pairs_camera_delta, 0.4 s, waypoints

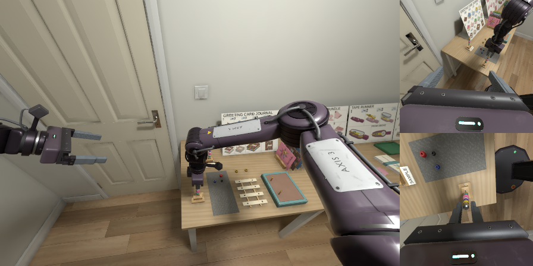R -10 241 631, 0 78 62, 0 62 -78, 21. L -334 48 442, 61 18 77, 59 55 -60, 110. Base. Camera 735, 0 -78 -63

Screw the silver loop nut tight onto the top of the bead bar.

R: position x=+0 y=-1 z=+0 rotation rx=+0.6 ry=-38.9 rz=-31.3 | L: position x=+0 y=-1 z=+0 rotation rx=+0.1 ry=+0.0 rz=+0.0 | base forward=+0 left=+0 turn_left=+0.0
